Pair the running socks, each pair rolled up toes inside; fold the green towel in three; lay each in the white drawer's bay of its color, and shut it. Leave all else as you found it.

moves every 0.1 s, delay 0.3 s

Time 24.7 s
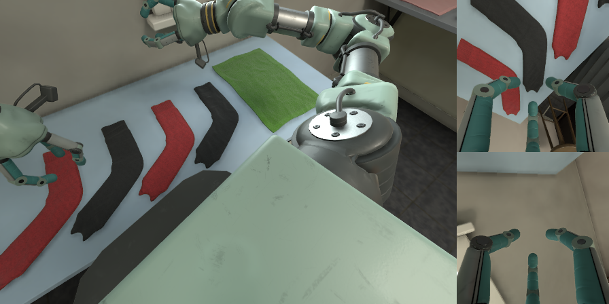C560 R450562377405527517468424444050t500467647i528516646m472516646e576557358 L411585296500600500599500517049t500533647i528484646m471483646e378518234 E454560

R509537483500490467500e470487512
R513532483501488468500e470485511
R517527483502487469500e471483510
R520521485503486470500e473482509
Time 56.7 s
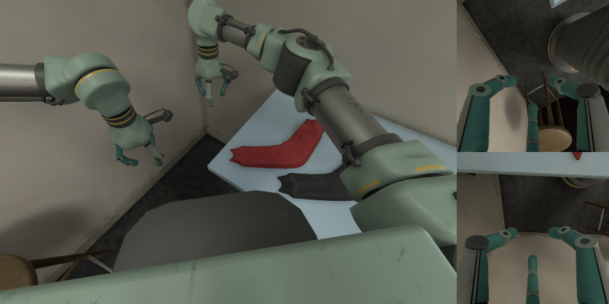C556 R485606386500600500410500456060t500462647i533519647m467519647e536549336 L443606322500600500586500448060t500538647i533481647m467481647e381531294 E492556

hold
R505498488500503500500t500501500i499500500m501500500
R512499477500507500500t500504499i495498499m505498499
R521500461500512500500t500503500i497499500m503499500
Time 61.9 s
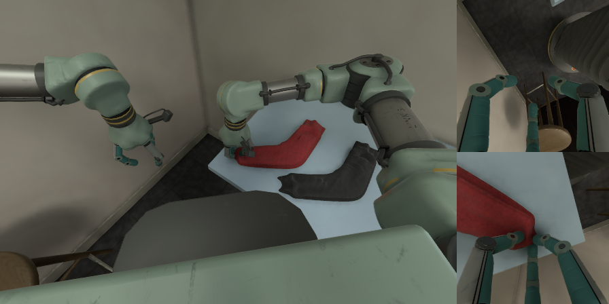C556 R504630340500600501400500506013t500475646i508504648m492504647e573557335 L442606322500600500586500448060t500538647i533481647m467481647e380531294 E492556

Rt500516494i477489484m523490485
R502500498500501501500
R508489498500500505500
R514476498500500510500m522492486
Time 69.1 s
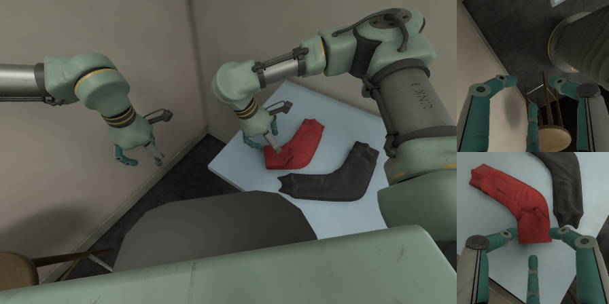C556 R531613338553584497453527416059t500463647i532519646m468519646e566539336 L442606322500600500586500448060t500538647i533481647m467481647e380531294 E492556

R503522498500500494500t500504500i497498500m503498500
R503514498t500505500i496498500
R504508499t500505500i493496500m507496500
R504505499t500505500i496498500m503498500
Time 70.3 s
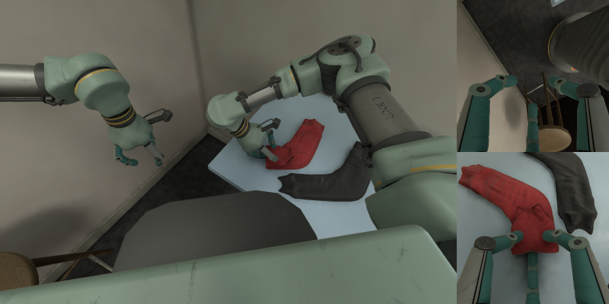C556 R535627337567574496458533416037t500474646i523513646m477513646e558550337 L442606322500600500586500448060t500538647i533481647m467481647e380531294 E492556

R504502499t500505500i495497500m504497500
R503501499i496498500m504497500
Rt500505498i495497497m504497497
Rt500509495i489493493m511494494
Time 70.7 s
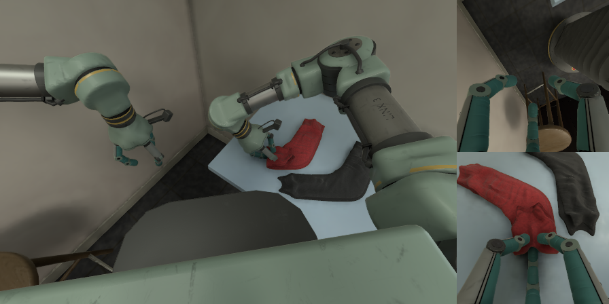C556 R535628337567575496458533416014t500487647i513508647m486509646e558551337 L442606322500600500586500448060t500538647i533481647m467481647e380531294 E492556

Rt500513493i484491490m515491491
Rt500513493i484491490m516491490
R501498499500499501500m515491491
R504488500500497507500
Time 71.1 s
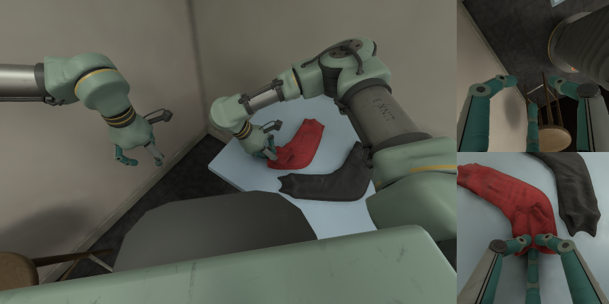C556 R536628337567574496458533416007t500489646i510505646m489507646e559551337 L442606322500600500586500448060t500538647i533481647m467481647e380531294 E492556

R507477501501494513500
R511468502501493519500e557491491
R513465503500491522500e564493487
R515467504499491523500
R517470505499490523500
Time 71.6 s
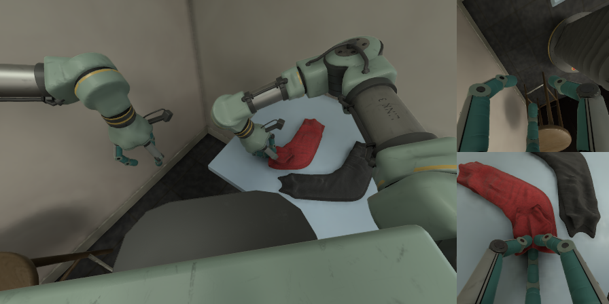C556 R537626337563578497458531415005t500490646i509505646m490507646e563550337 L442607322500600500586500448060t500538647i533481647m467481647e381531294 E492556

R519473506498491523500t500512494
R521475506498491523500
R522478507497491523500
R523482507497490523500
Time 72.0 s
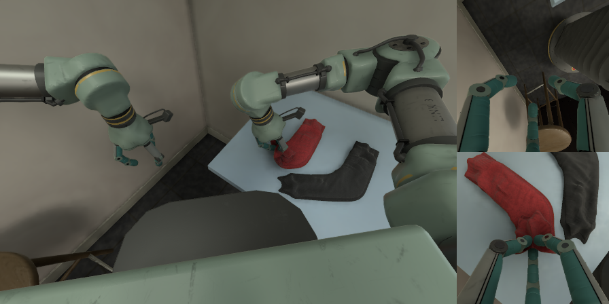C556 R540617339543590502460521411005t500491645i509505645m489506646e582548332 L442607322500600500586500448060t500538647i533481647m467481647e380531294 E492556

R524486508497490523500
R525489509496490523500
R525493509495491522500
R525496509495490522500
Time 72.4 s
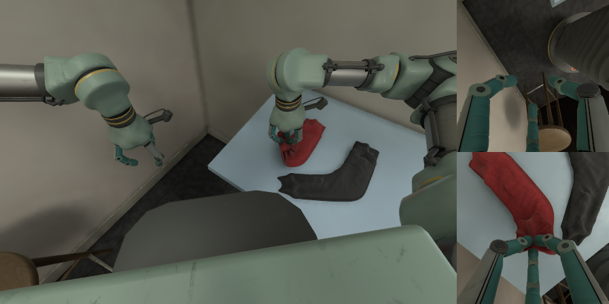C556 R545610341520598502465509407005t500491645i509505646m489507646e602551323 L442606322500600500586500448060t500538647i533481647m467481647e380531294 E492556

R525501509494490522500
R524504509494490522500
R523508509493490522500
R522511509493491522500
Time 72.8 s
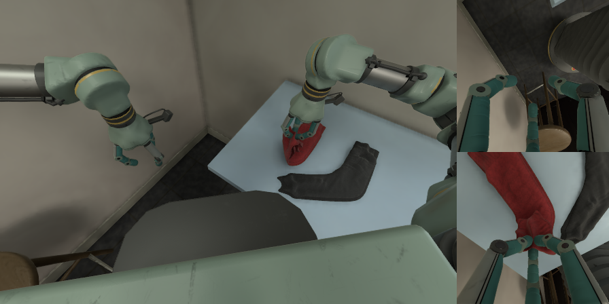C556 R552608344496600498474497404005t500491645i509506646m489507646e615557311 L442606322499600500586500448060t500538647i533481647m467481647e380531294 E492556

R520514508492491522500
R519517508492491521500
R517520507491490521500
R515523506491490521500
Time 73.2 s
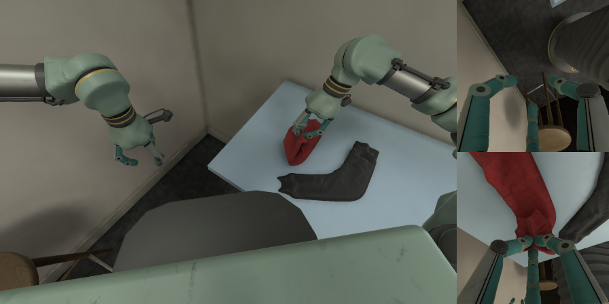C556 R558610347474596489486485402005t500491645i509506645m489507646e622562302 L442606322499600500586500448060t500538647i533481647m467481647e380531294 E492556

R513527505490490521500
R510528504490491519500
R507522502493493514500
R503513500496496508500
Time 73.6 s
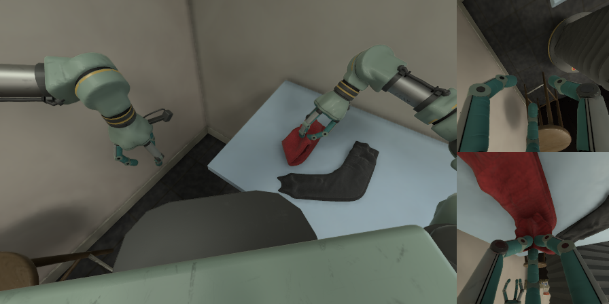C556 R563616349455586477500474403005t500492645i509506645m489507646e623567300 L442606322499600500586500448060t500538647i533481647m467481647e380531294 E492556

hold
R499500499
R499498499
R499498499500500500500
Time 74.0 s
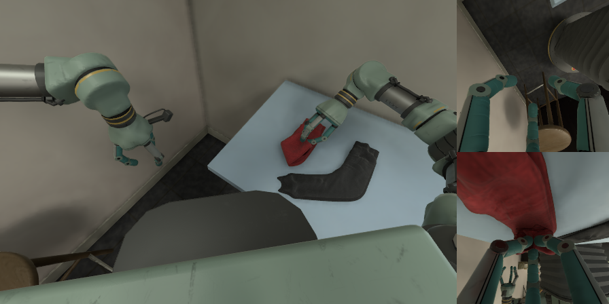C556 R566623350443575466513467406005t500492645i508506645m489507646e619573302 L442606322499600500586500448060t500538647i533481647m467481647e380531294 E492556

hold
hold
Rt500510495i486491491
Rt500501498i495496496m507496495
Rt500483501i512506500m490505499
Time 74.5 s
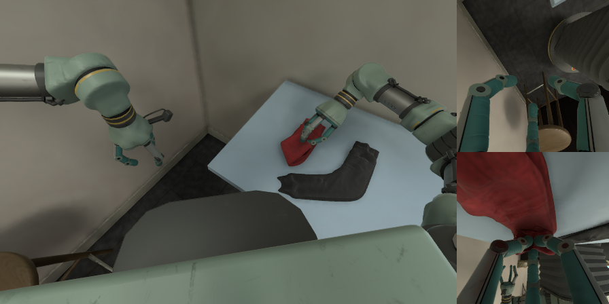C556 R566624350443574465514467407005t500492645i508506645m489507646e619573302 L442606322499600500586500448060t500538647i533481647m467481647e380531294 E492556

Rt500475501i524513501m479512500
Rt500474501i526515501m476514501
Rt500482500i518510501m483510501
Ri508505500
Rt500497500m498501500
R499498499500500499500
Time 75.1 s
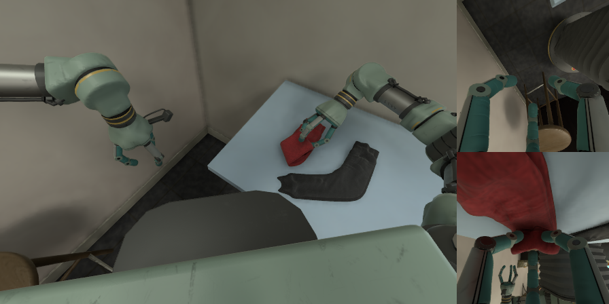C556 R566624350443574465514467407045t500469646i526515646m474515646e619573302 L442606322499600500586500448060t500538647i533481647m467481647e380531294 E492556

R499495499502501496500
R499490499504501492500
R499484499507502486500
R499480499509503481500
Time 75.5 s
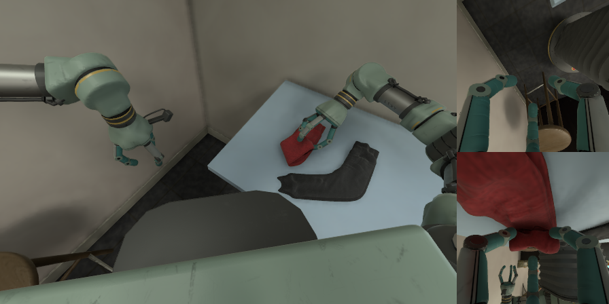C556 R566624350443574465513467407062t500461646i534520646m466520646e619573302 L442606322499600500586500448060t500538647i533481647m467481647e380531294 E492556

R499477498510504478500
R498476498511504477500
R495476497511504477500t500504499i495497499m505497499
R492478496512504476500t500499500i500500501m500500501
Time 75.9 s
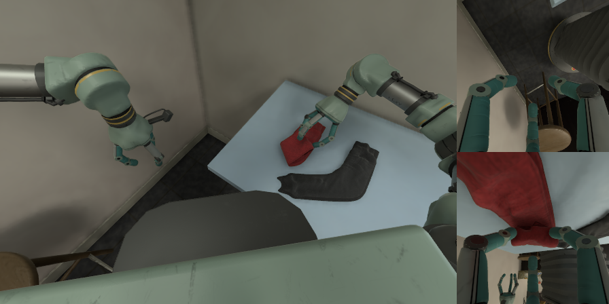C556 R566620350453584472507471404062t500461646i534520646m466520646e621570301 L442606322499600500586500448060t500538647i533481647m467481647e380531294 E492556

R487481495512504476500t500503500i496498500m504498500
R483485493512504476500t500498501i502501501m498501501
R479490492511504476500
R478493491511505476500t500499500i501501500m498501500
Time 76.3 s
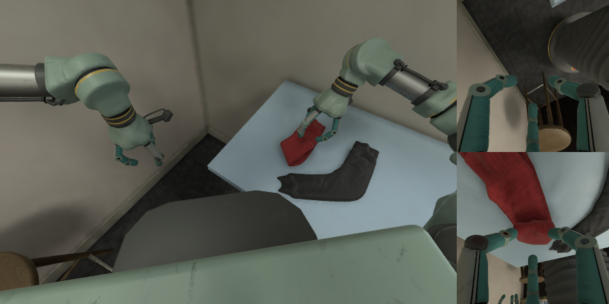C556 R565614350475595483497482402059t500462646i532519646m468519646e622564302 L442606322499600500586500448060t500538647i533481647m467481647e380531294 E492556

R477496491511505476500
R477497491512504476500
R476498491511504476500
R476498491511504476500
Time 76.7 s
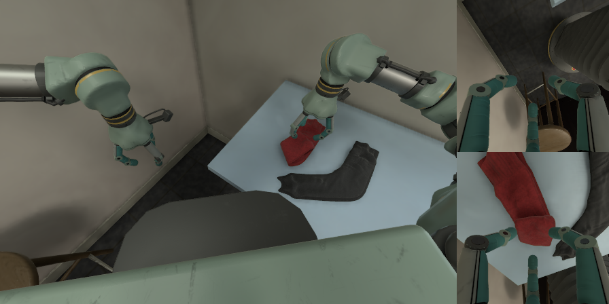C556 R560611348499600496490495401061t500462647i533519647m467519647e618560308 L442606322499600500586500448060t500538647i533481647m467481647e380531294 E492556

R476498490511504477500
R477499491511504477500
R481499492510504480500
R485498494509503483500
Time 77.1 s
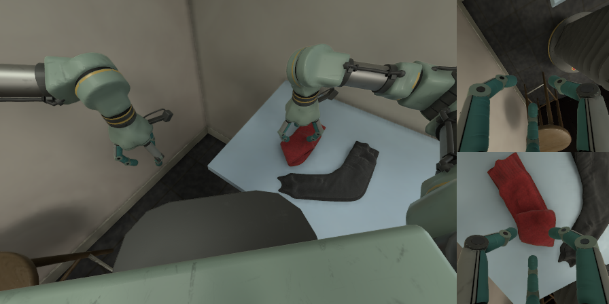C556 R554611346524597506486510401060t500462646i533519647m467519647e608554318 L442606322499600500586500448060t500538647i533481647m467481647e380531294 E492556

hold
R496498497
R499499498501501498500
hold
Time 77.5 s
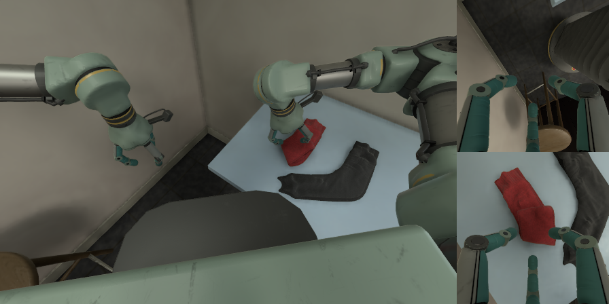C556 R549611344544588515486523404060t500462646i533519647m467519647e593546328 L442607322499600500586500448060t500538647i533481647m467481647e380531294 E492556

hold
hold
R500504497501500498500
R501509495502501495500
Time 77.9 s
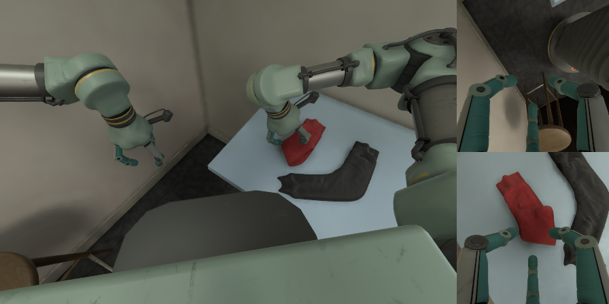C556 R548610344547587516486525404060t500462646i533519647m467519647e589544330 L442606322499600500586500448060t500538647i533481647m467481647e380531294 E492556

R502518493503502491500
R503524492504502488500e473513511
R503528492504503486500e469515512
R503530493504502486500e470520510
R503526495503502490500e475519507
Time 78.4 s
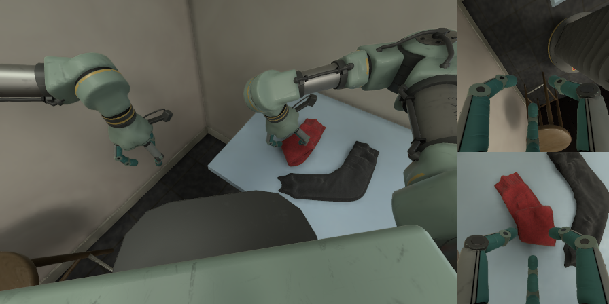C556 R549613343551585517487527405060t500462646i533519647m467519647e586544331 L442606322499600500586500448060t500538647i533481647m467481647e380531294 E492556

R503521497t500504500i497498500m504498500
R503514499i496497500
R503509499t500508500i492495500m508496500
R503505500t500501500i497498500m503498500
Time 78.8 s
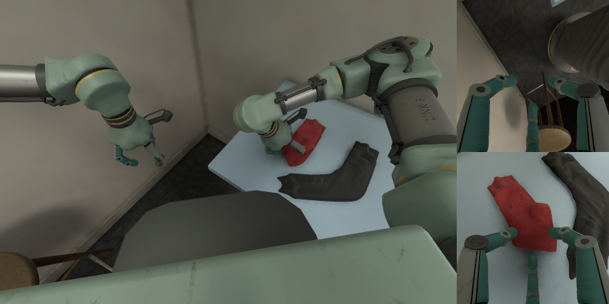C556 R550622341563576518488532406060t500462646i533519647m467519647e577549334 L442607322500600500586500448060t500538647i533481647m467481647e380531294 E492556

R503503500t500506499i493496498m507496498
R503502500t500506500i496497500m505497500
R503502500t500511500i493496500m510494500
R503502500t500510501i491495501m509495501
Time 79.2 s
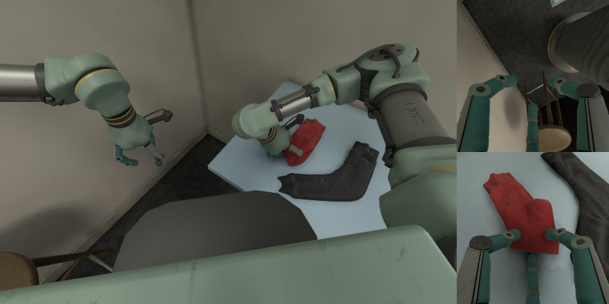C556 R551626341564574518488533406047t500468646i527516647m473516647e576552334 L442606322499600500586500448060t500538647i533481647m467481647e380531294 E492556

R503503500t500511500i490495500m510494500
R504503500t500511500i490494500m510494500
R504503500t500504499i495497498m505497498
R504502500t500508496i489494494m511493494
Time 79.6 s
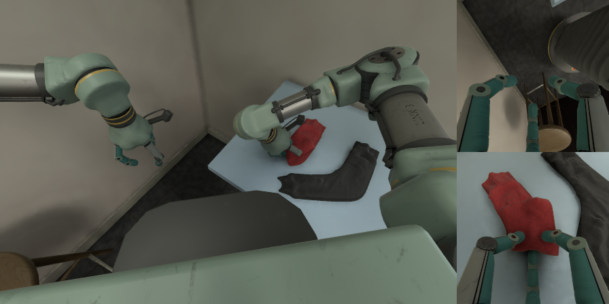C556 R552627341564575518488533406030t500477646i521512647m481511647e577553334 L442607322500600500586500448060t500538647i533481647m467481647e380531294 E492556

R503502500t500513493i484491490m516490490
Rm516491491
Ri487493493m514492492
hold
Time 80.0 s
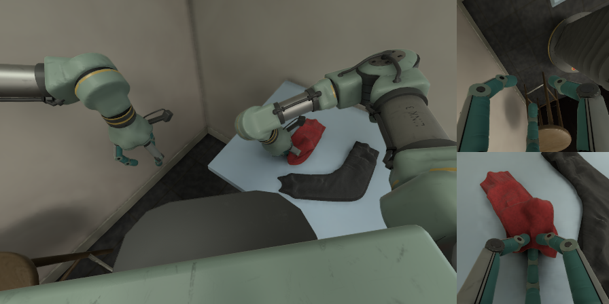C556 R553628342564575518488533406011t500486646i512507645m489506645e578554333 L442607322500600500586500448060t500538647i533481647m467481647e380531294 E492556

hold
Rt500510495
R501498499500499501500
R503490500498497507500
R506482502496494513500
R510475505494492518500
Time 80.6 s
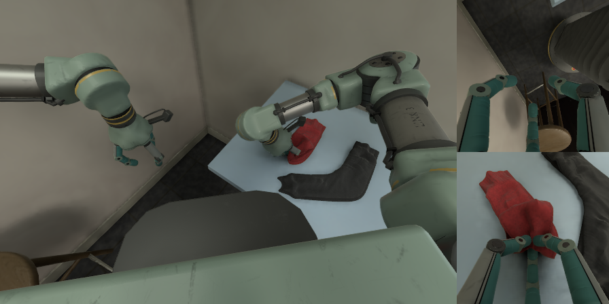C556 R553628342564575518488533406006t500489645i509504644m490505645e579555333 L442607322500600500586500448060t500538647i533481647m467481647e380531294 E492556

R512473507493490521500
R515474510492490522500
R516475512491489522500e556515464
R518478514491489521500
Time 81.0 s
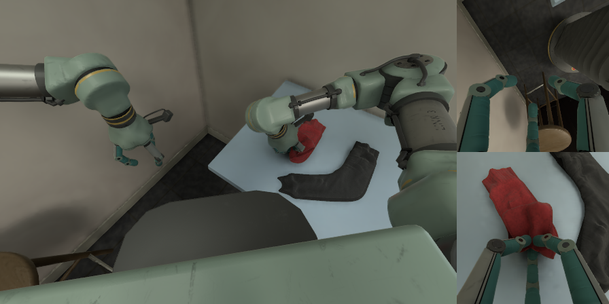C556 R554624343553583518490528404005t500489645i508504644m490505645e588554330 L442607322500600500586500448060t500538647i533481647m467481647e380531294 E492556

R519480515490489521500
R520483516490489520500
R521486517489489520500
R521489517489489520500
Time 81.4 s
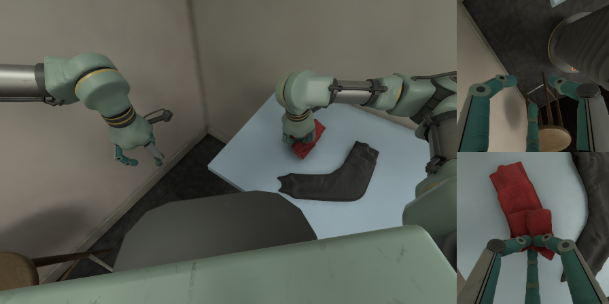C556 R558617346531594514495517401005t500489645i508504644m489505645e605558320 L442606322500600500586500448060t500538647i533481647m467481647e380531294 E492556

R522493518488489520500
R521496518487490520500
R521499518487489519500
R520502518487490519500
